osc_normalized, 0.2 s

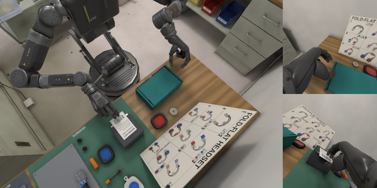R 586 -271 887, 70 0 -71, 71 0 70, 22, tips 15 28 125, 24 67 125, 7 64 126, -10 40 66, -22 39 59. L 603 118 942, 43 -48 -77, -75 -66 0, 38, tips 15 -21 125, 23 -73 126, 6 -73 126, -10 -40 66, -21 -39 60. Base. Camera 799 -266 1581, -28 21 -94, 64 77 -2

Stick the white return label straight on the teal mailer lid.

[0.089, 0.002, -0.010, 0.000, 0.000, 0.000, 0.72, 0.000, 0.009, 0.000, 0.000, -0.012, 0.000, 0.000, -0.018, 0.000, 0.000, 0.000, 0.000, 0.000, 0.000, 0.000, 0.000, 0.000, 0.000, 0.000, 0.000, 0.000, 0.22, 0.000, 0.000, 0.000, 0.000, 0.000, 0.000, 0.000, 0.000, 0.000, 0.000, 0.000, 0.000, 0.000, 0.000, 0.000, 0.000, 0.000, 0.000]
